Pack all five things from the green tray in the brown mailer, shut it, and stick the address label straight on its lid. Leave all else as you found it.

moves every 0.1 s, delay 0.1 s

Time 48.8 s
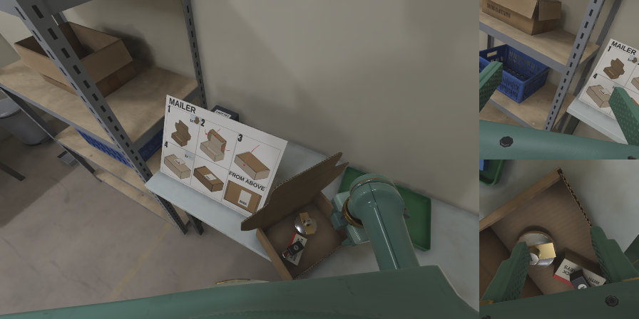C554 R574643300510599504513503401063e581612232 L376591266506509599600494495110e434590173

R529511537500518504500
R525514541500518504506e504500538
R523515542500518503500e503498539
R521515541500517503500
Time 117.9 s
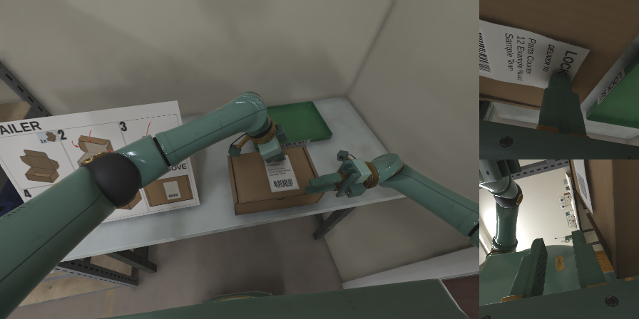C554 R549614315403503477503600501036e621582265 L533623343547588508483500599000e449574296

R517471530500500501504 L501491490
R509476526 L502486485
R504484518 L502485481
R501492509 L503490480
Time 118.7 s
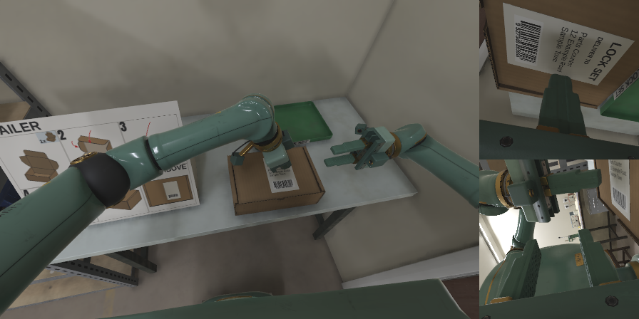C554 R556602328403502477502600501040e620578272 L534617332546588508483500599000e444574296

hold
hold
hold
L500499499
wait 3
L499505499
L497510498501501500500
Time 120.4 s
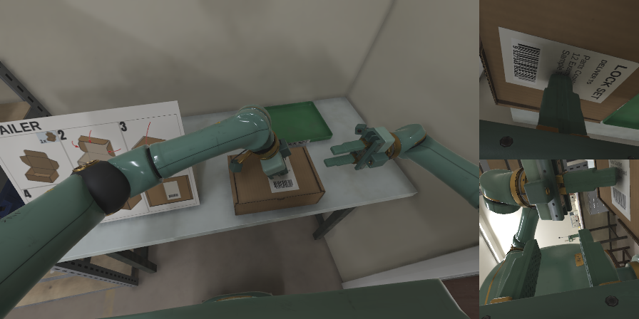C554 R556602328403502477502600501040e620579272 L533623332546588508484500599016e443577294

R500499500 L493489499
L492490498500500500524
L491494498
L491498499
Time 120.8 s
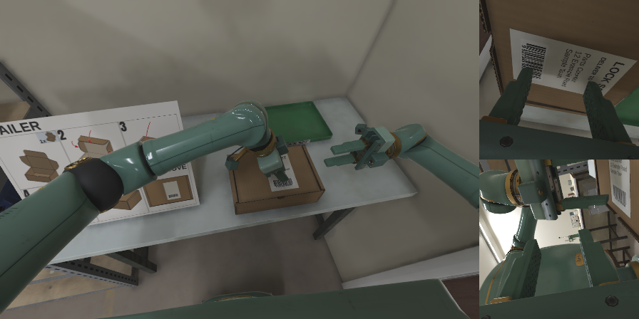C554 R556602328403502477502600501040e620578272 L531620331546588508484500599064e440576295

hold
L498500499
L500504499
L500508499
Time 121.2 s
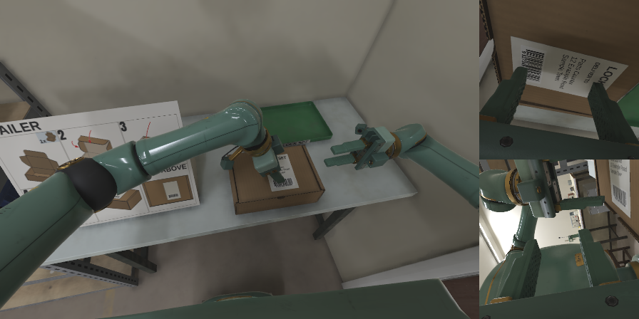C554 R556602328403502477502600501040e620578272 L528620331546588508484500599063e438577294

L500510500
L500510500
L500506499
L500502499
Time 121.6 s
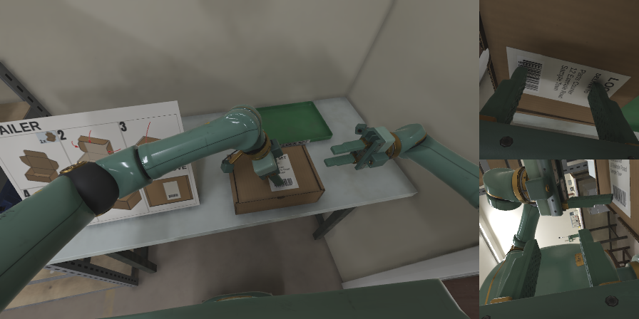C554 R556602328403502477502600501040e620578272 L528623331546588508484499599064e439578294

L505496500
L511491501
L517490502
L520494502
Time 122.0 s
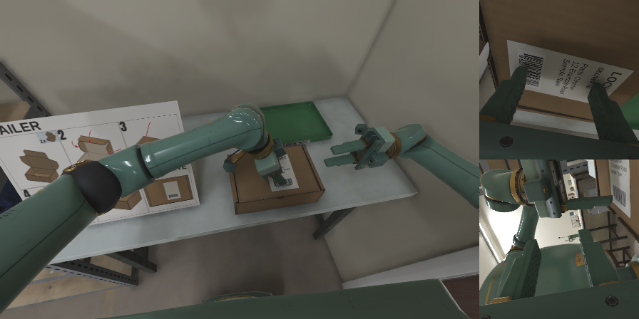C554 R556602328403502477502600500040e620578272 L532621331546588508484500599063e442576295

L517500502
L512505501
L506509500
L502509500
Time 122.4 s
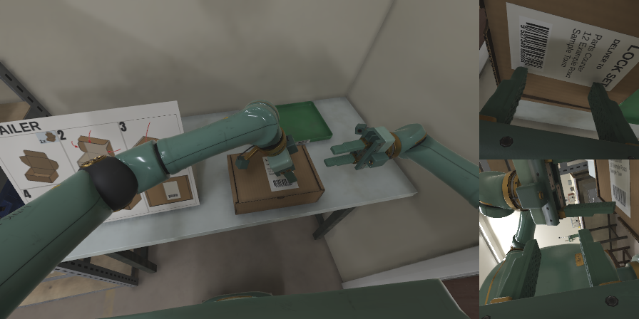C554 R556602328403502477502600501040e620578272 L537621332546588507484500599063e448576295

L500505500
hold
hold
L500504500503500500500
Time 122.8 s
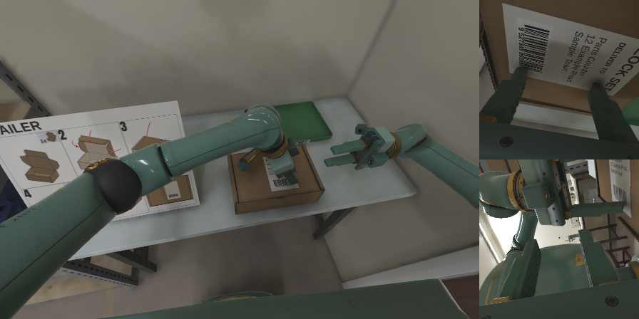C554 R556602328403502477502600501040e620578272 L538623332546588508484499599063e449577294

L500505500505500501500
L500504500503500501500
hold
hold
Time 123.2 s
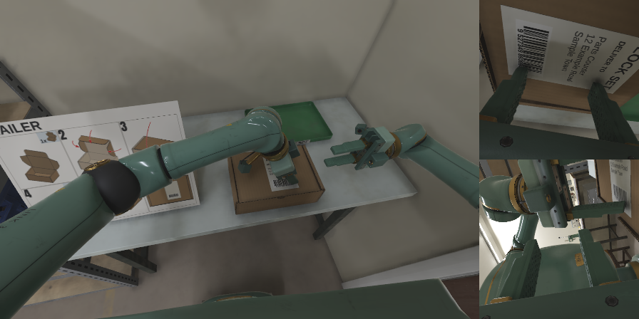C554 R556602328403502477502600501040e620579272 L538623333546588512484495599063e448577294

L494498499
L488492498
L482490497
L479494497501500500500
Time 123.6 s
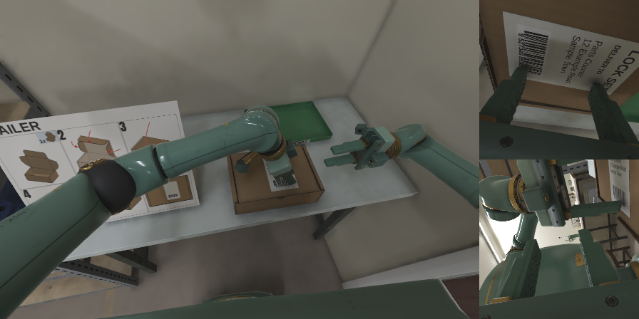C554 R556602328403502477502600500040e620578272 L535621332546588512484495599063e443577294

L482501497
L488506498
L494509499
L498509499
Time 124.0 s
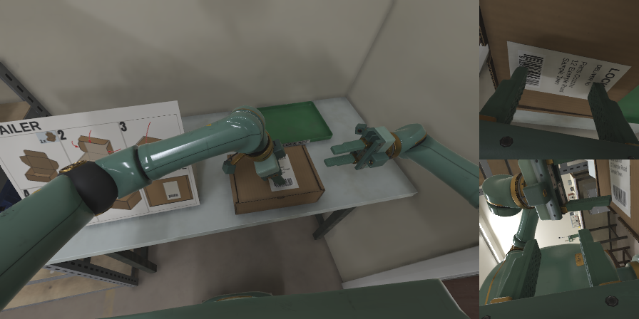C554 R556602328403502477502600501040e620578272 L529622331546588513484494599063e438578294

L500506499
hold
hold
L498494499
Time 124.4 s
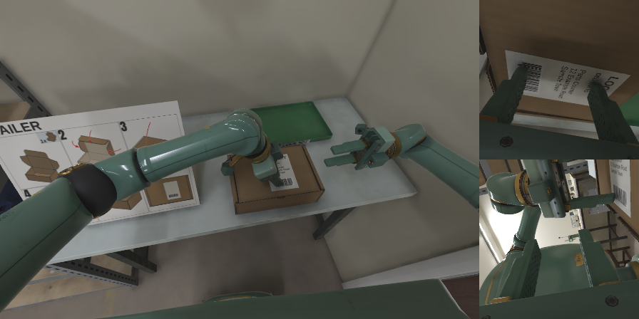C554 R556602328403502477502600501040e620579272 L528623331546588512484495599063e438579293

L494481498501500501503
L488467495500500500500
L480462491499500500500
L472462485498500500500
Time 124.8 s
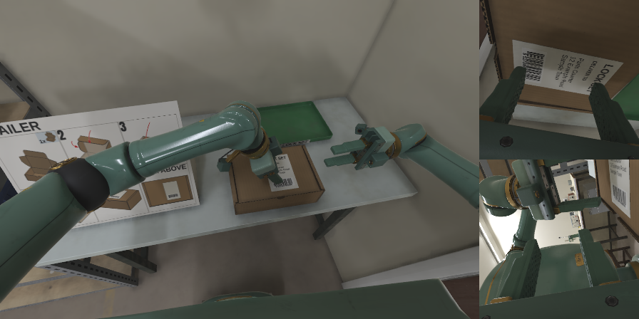C554 R556602328403502477502600501040e620578272 L526616330546588512484494599066e434575295

L467465481498500500503
L466467479497500500500
L468471480497500500500e468486496
L475477484497501500500
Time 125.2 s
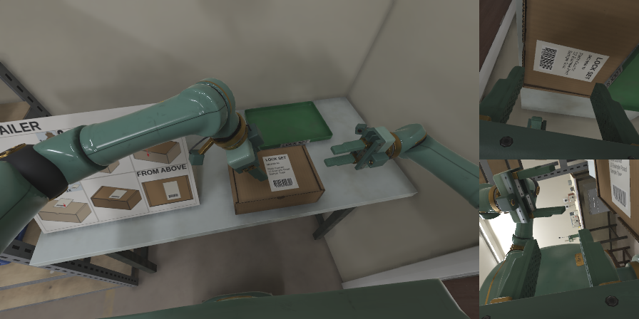C554 R556602328403502477502600501040e620578272 L511599321546588510484497599069e417567295

L483484489
L491492494
L497497498499500500500
hold
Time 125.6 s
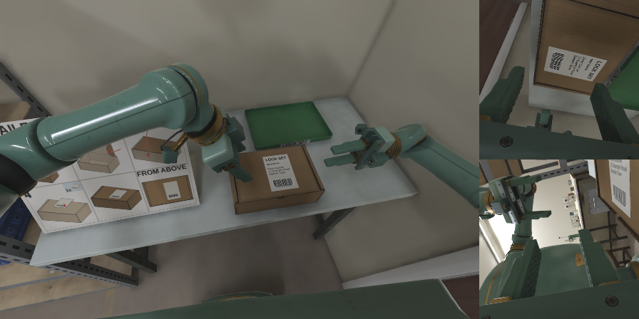C554 R556602328403502477502600501040e620579272 L505594318546588508484499599069e412564294

hold
hold
hold
hold
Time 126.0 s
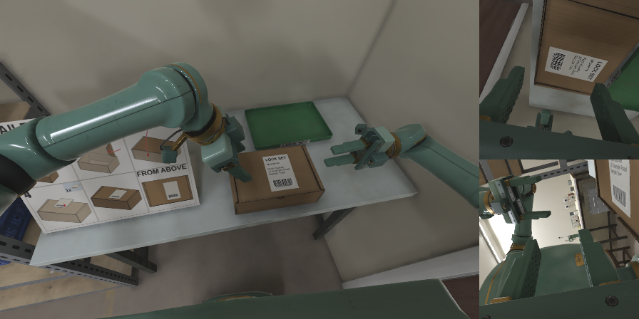C554 R556602328403502477502600501040e620578272 L505594318546588508484500599069e412564294

hold
hold
hold
hold
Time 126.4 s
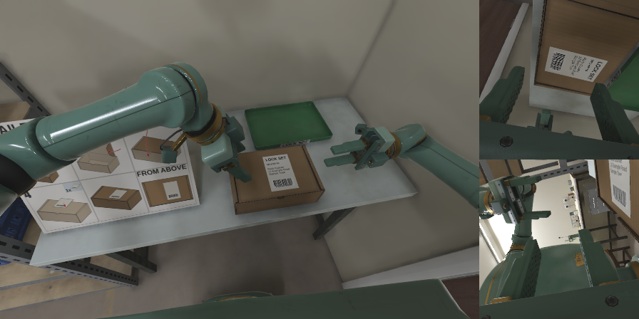C554 R556602328403502477502600501040e620578272 L505594318546588508484500599069e412564294

hold
